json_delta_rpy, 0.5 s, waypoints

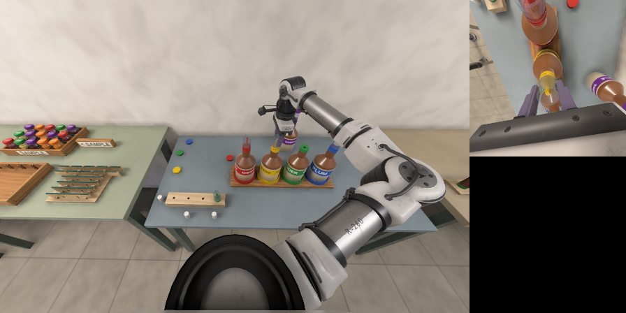R 746 -182 1016, 1 0 -100, 100 5 1, 35. Base. Head 0 48. Camera 246 1 1464, 67 0 -74, 0 -100 0

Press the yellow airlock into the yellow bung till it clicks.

{"arm": {"position": {"x": 0.2, "y": -0.1, "z": 1.0}, "rotation": {"roll": 0.0, "pitch": 0.5, "yaw": 0.0}, "grip": 0.45}, "base": {"forward": 0.2, "left": 0.1, "turn_left": 0.0}, "head": {"pan": 0.0, "tilt": -0.1}}
